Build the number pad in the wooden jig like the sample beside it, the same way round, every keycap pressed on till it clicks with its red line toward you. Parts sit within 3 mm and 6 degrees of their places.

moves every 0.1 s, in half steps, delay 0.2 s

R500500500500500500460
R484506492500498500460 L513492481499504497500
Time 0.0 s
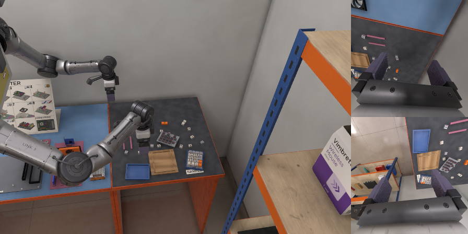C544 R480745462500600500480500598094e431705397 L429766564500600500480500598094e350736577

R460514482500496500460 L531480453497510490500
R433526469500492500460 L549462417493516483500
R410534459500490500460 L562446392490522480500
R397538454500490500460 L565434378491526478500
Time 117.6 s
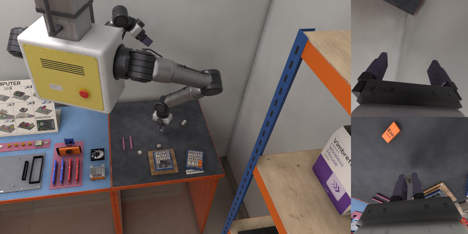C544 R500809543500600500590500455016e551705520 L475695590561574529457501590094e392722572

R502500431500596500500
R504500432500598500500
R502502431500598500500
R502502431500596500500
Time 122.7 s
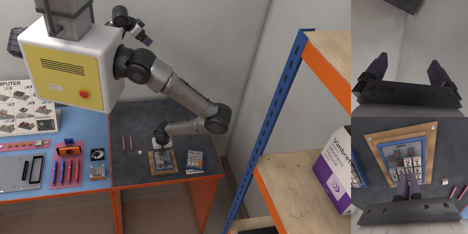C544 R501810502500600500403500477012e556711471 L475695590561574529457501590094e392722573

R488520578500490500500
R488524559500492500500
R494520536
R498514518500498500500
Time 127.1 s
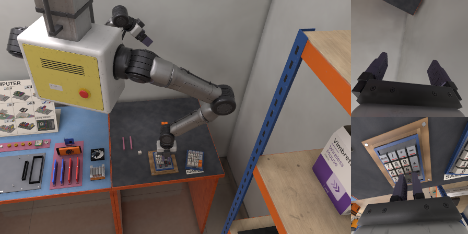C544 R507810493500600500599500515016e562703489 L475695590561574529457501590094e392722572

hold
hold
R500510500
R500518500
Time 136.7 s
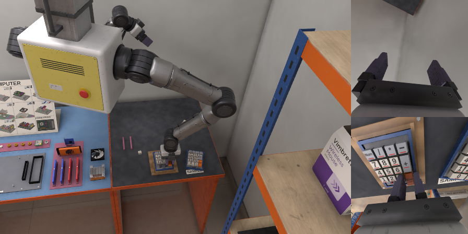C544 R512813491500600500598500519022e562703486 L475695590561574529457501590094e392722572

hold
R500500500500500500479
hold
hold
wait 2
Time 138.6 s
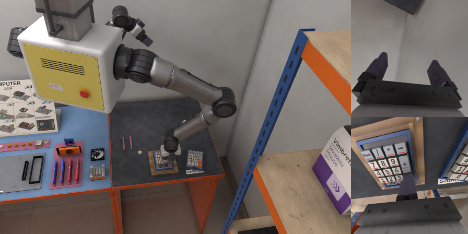C544 R512814491500600500598500519000e561703487 L475695590561574529457501590094e392722572

R503476516500522500500
R512482534500546500500
R514494551500570500500
R515498562500584500500
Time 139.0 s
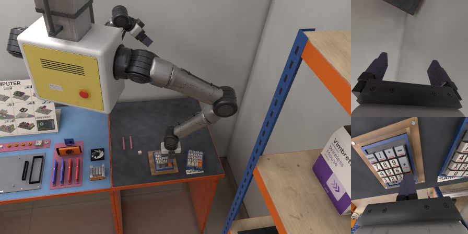C544 R513811495500600500600500503000e563701485 L475695590561574529457501590094e392722573

R517500567502592501500
R519500568502594501500
R519500568500594500500
R517500569500594500500e497506516
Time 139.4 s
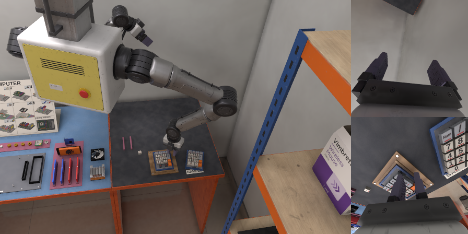C544 R516810506500600500586500450025e563701485 L475695590561574529457501590094e392722573

R517500569500594500500
R519500570500594500500
R517500567500592500500
R517500567500592500500
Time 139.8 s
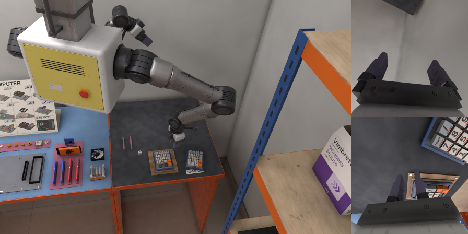C544 R520810521500600500536500407025e562702488 L475695590561574529457501590094e392722573

R517500569500594500500
R519500570500594500500
R517500567500594500500
R517500567500594500500
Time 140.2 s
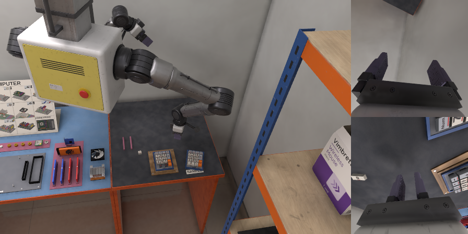C544 R523810535500600500470500405025e560705490 L475695590561574529457501590094e392722573

R517500567500594500500
R517500569501594498500e483520526
R517500567501594498500
R517500569500594500500
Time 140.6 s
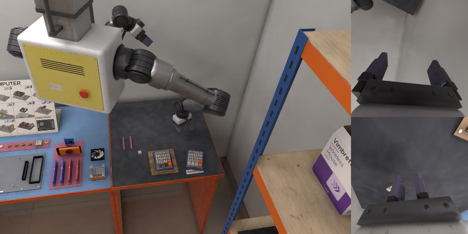C544 R527810549500600500416500445025e557710494 L475695590561574529457501590094e392722573

R517508567500592500500
R518516565500590500500
R515522556500576500500
R511520542501558498500
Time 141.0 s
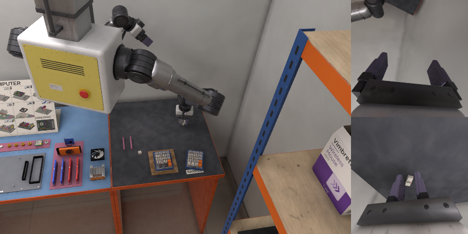C544 R531811563500600500400500509025e552716500 L475695590561574529457501590094e392722573

R508516526501538498500
R504512514502520501500
R502506507502508501500
hold
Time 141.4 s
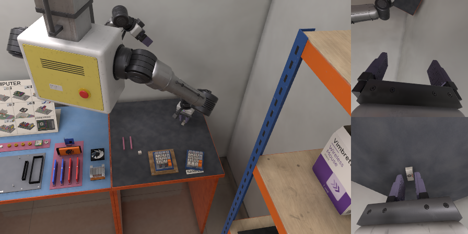C544 R533815571500600500411500545025e546721505 L475695590561574529457501590094e392722573

R500500500
hold
R501502498
R499514497
R499526497
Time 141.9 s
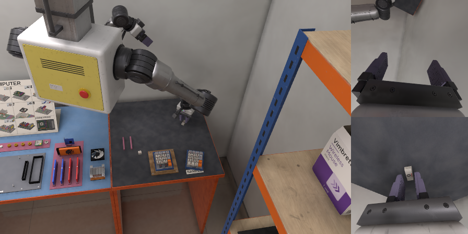C544 R533816571500600500412500547025e545722506 L475695590561574529457501590094e392722573

R499524497
R500512500500500500487
R502504501
R500502500
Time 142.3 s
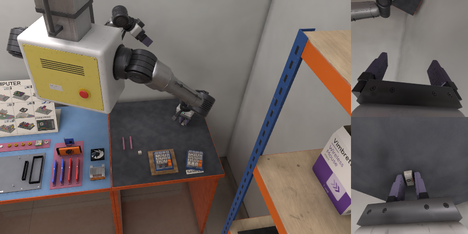C544 R533820571500600500412500547025e543724507 L475695590561574529457501590094e392722573

hold
hold
hold
R500498500
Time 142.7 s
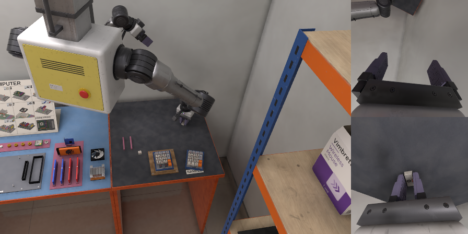C544 R533820571500600500412500547016e542724507 L475695590561574529457501590094e392722573

R500496500
R500490500500500500495
R500478500e515484499
R499466496500496500500
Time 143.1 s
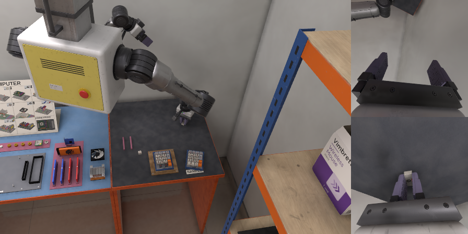C544 R533819571500600500412500547016e543724507 L475695590561574529457501590094e392722573

R492454474500480500500
R481452445500458500500
R468468413498436499500
R461488396498422499500
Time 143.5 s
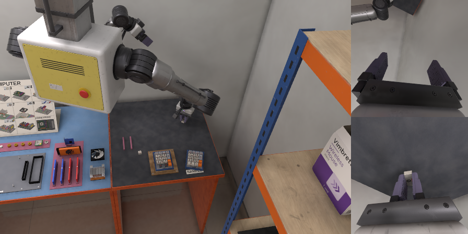C544 R531812568500600500408500539016e547720504 L475695590561574529457501590094e392722572

R456502388500416500500
R456502388499414502500
R458500388499414502500
R460500389500414500500
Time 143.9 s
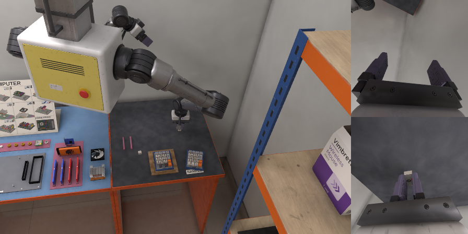C544 R523809546501600501401501484016e555713493 L475695590561574529457501590094e392722572

R458502388500416500500e515478469
R456502388498416499500
R457500390498414499500
R458500388500414500500
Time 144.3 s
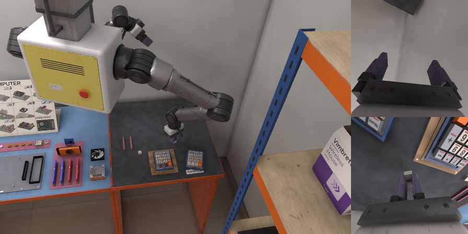C544 R515809523500600501429501430016e559708484 L475695590561574529457501590094e392722573

R458500387499416502500
R459500391499418502500
R465500410500430500500
R474502432500448500500
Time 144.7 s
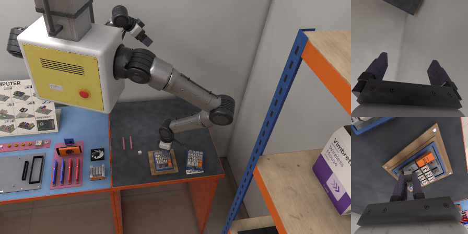C544 R505809497500600500490500400016e560706477 L475695590561574529457501590094e392722572

R485504457498468499500
R493506477498482499500
R496506492
hold
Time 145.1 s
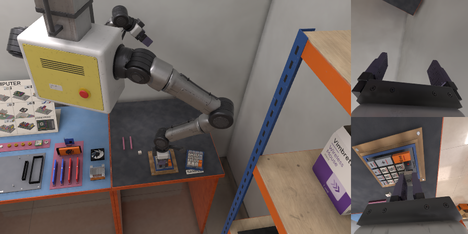C544 R501810487500600500518500402016e559707474 L475695590561574529457501590094e392722572

hold
hold
R502508501502500501500
R501518503
R500518500
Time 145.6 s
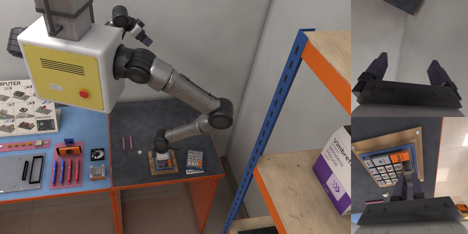C544 R501810487500600500518500402016e559708475 L475695590561574529457501590094e392722572

R498512499
R500506500
R500504500500500500510
R500502500500500500506
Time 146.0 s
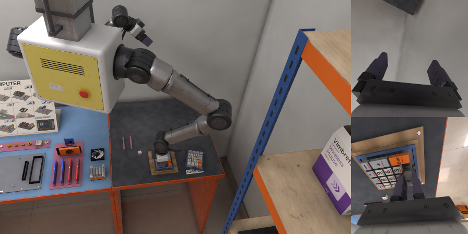C544 R501814487500600500519500402016e558710475 L475695590561574529457501590094e392722572

hold
hold
hold
hold
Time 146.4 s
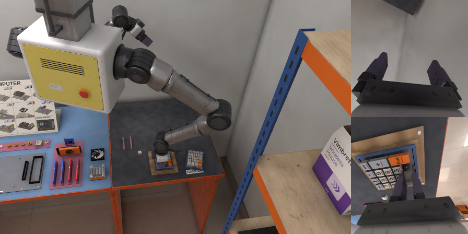C544 R501814487500600500519500402021e558710475 L475695590561574529457501590094e392722572

R500498500
R500494500
R500490500
R500492500
hold
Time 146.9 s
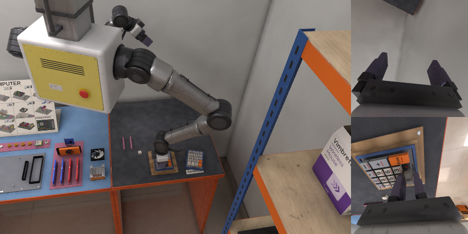C544 R501813487500600500519500402022e558710475 L475695590561574529457501590094e392722572

hold
R500500500500500500479
hold
hold
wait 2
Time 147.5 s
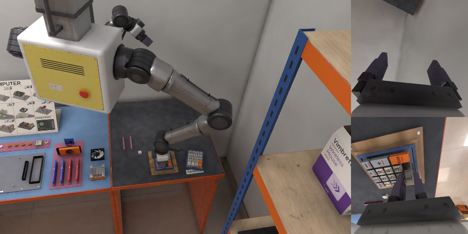C544 R501812487500600500519500402015e558709475 L475695590561574529457501590094e392722572

hold
R500504500
R500512500
R500518500
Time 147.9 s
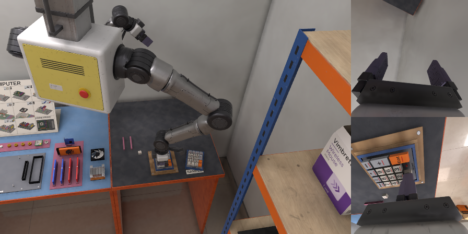C544 R501812487500600500519500402000e558709475 L475695590561574529457501590094e392722572

R500520500
R500524500e492514512
hold
hold
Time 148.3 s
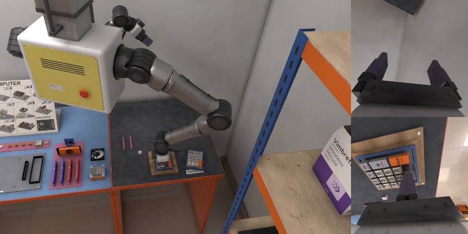C544 R501814487500600500519500402000e558710475 L475695590561574529457501590094e392722572

hold
R500500500
R497482503501500498525
R480476516500498500500
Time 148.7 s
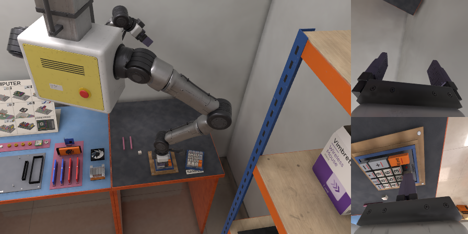C544 R501814487500600500519500402000e558710476 L475695590561574529457501590094e392722572

R461482535500496500500
R435492554500494500500
R419498565500492500500
R415502570500492500500
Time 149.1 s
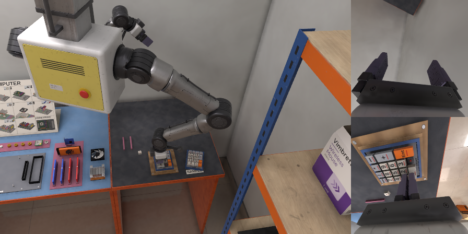C544 R497811490500600500520500402008e557711477 L475695590561574529457501590094e392722573

R417508569500492500500
R430518557500492500500
R447526543
R468524527500498500500
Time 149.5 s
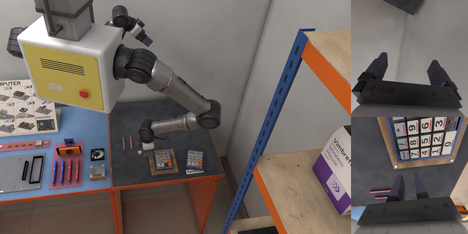C544 R480811504500600500525500403025e548722488 L475695590561574529457501590094e392722572

R485516514
R494508504
hold
hold
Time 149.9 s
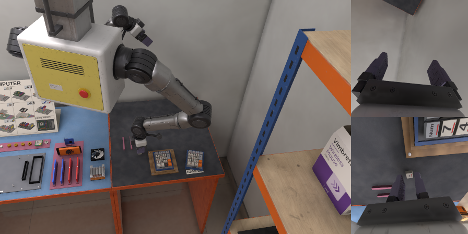C544 R472816510500600500528500404025e541729494 L475695590561574529457501590094e392722572

hold
R501514498
R501526498e491506508
R501524498
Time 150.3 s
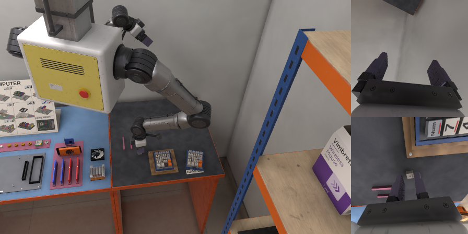C544 R472816510500600500528500404025e541729494 L475695590561574529457501590094e392722572

R502512501500498500487
hold
hold
hold
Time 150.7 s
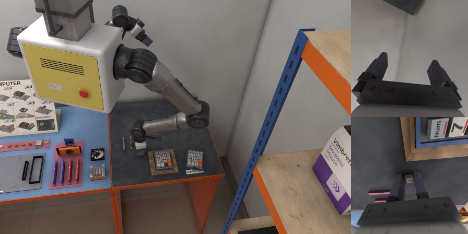C544 R472820510500600500528500404025e540730495 L475695590561574529457501590094e392722572

hold
R500500500
hold
R500496500500500500495
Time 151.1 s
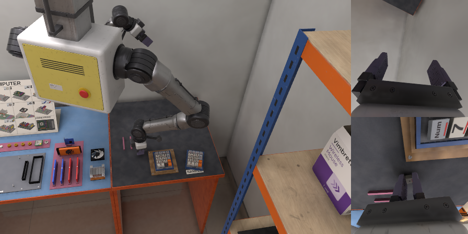C544 R472820510500600500528500404016e539730495 L475695590561574529457501590094e392722572

R500490500
R500478500
R505468497
R526456486500502500500
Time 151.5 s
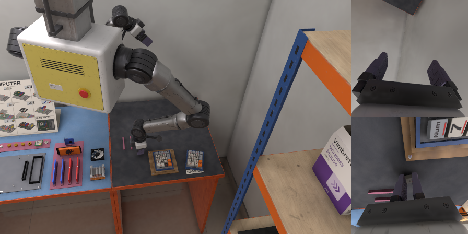C544 R472819510500600500528500404016e540730495 L475695590561574529457501590094e392722572

R551452469500504500500
R580468451500506500500
R596488440500508500500
R605500434500508500500
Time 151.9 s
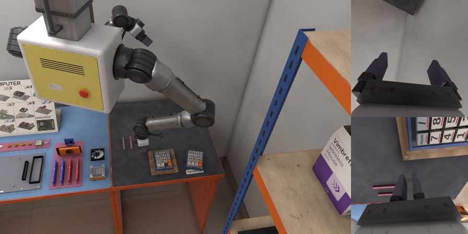C544 R477811507500600500527500404016e546724491 L475695590561574529457501590094e392722572

R604500436500508500500
R588500445500506500500
R567500459500506500500
R540506476
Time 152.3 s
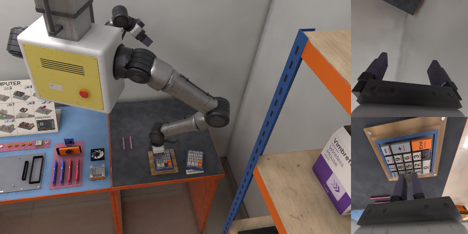C544 R498809494500600500522500402016e558710479 L475695590561574529457501590094e392722572

R521508488
R508506496
hold
hold
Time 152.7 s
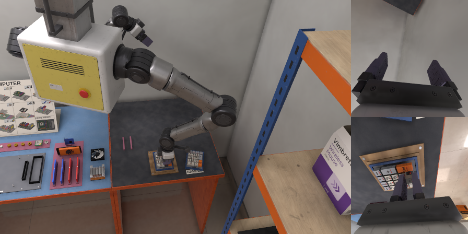C544 R508810488500600500519500402016e561703474 L475695590561574529457501590094e392722572

hold
R500510500
R500518500
R497518501
R499510502
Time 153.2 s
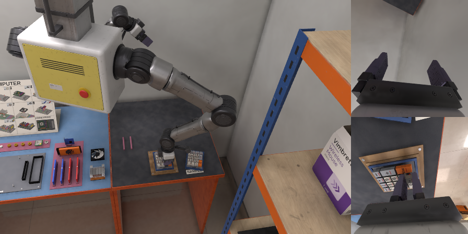C544 R508811488500600500519500402016e561704474 L475695590561574529457501590094e392722572

R500506500
R501504498500500500510
R498502499500500500506
R500500500
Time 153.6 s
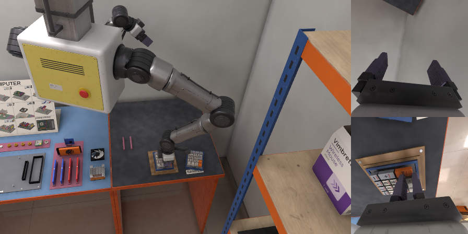C544 R508814488500600500519500402016e560706475 L475695590561574529457501590094e392722572

hold
hold
hold
hold
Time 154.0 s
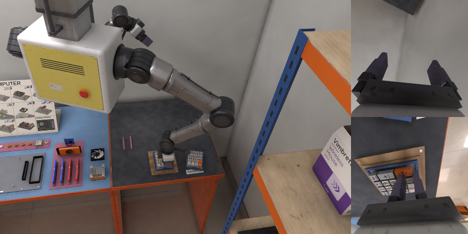C544 R508814488500600500519500402022e560706475 L475695590561574529457501590094e392722572

R500494500
R500490500500500500479
R500492500
hold
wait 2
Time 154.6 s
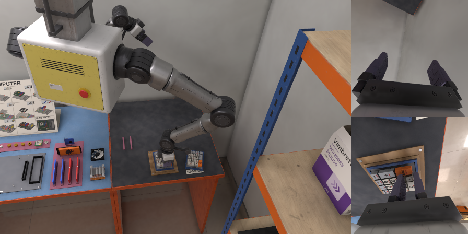C544 R508812488500600500519500402020e560705474 L475695590561574529457501590094e392722572

hold
hold
R500508500
R500516500
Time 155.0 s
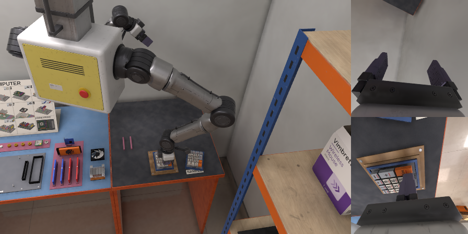C544 R508812488500600500519500402000e560705474 L475695590561574529457501590094e392722572

R500520500
R500522500
hold
R498522499
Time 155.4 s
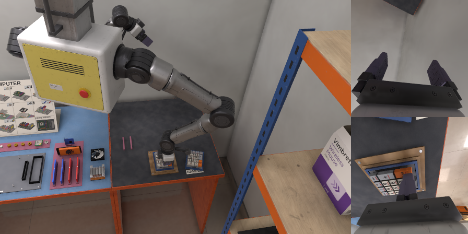C544 R508814488500600500519500402000e560706475 L475695590561574529457501590094e392722572

hold
hold
R500500500
R501476503498500499540e511482504
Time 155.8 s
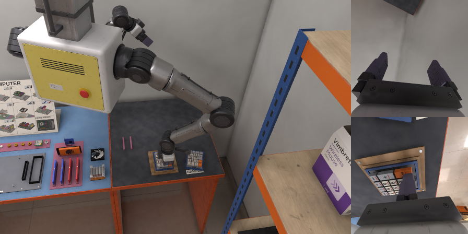C544 R508814488500600501519501402000e560706475 L475695590561574529457501590094e392722572

R503452510500500500540e518468504
R504434520500500500540
R502420530500500500540
R500408538500500500540
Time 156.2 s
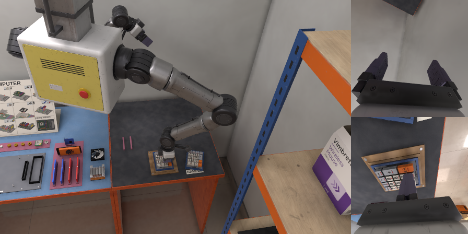C544 R509808489500600500519500402000e562703475 L475695590561574529457501590094e392722573

R503416535500500500540
R502436526500500500540
R499460516500500500540
R499478510500500500540
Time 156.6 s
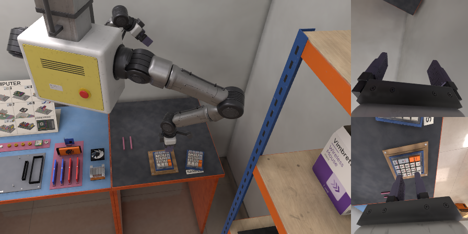C544 R509790496500600500519500402030e566692474 L475695590561574529457501590094e392722573

R501492504500500500540
R500498500500500500540
R500502500500500500533
hold
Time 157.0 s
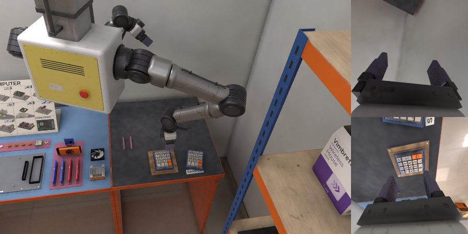C544 R509786498500600500519500402066e567689473 L475695590561574529457501590094e392722573

R500500500
hold
hold
hold
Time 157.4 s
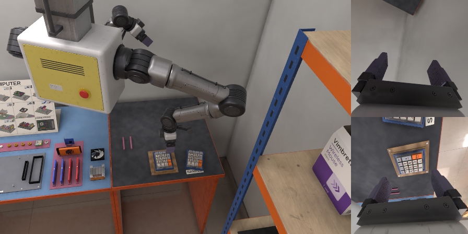C544 R509786498500600500519500402094e567689474 L475695590561574529457501590094e392722573

hold
hold
hold
hold
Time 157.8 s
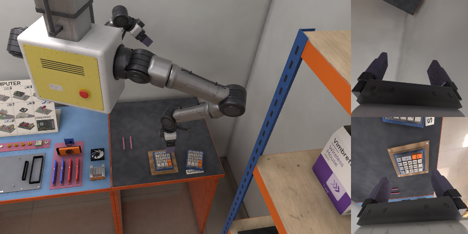C544 R509786498500600500519500402094e567689473 L475695590561574529457501590094e392722573

hold
hold
hold
hold
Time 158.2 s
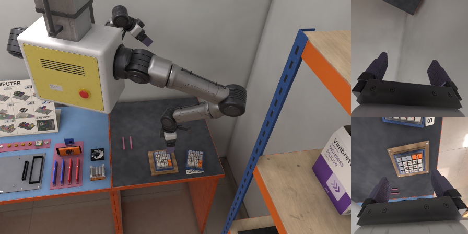C544 R509786498500600500519500402094e567689473 L475695590561574529457501590094e392722573

done
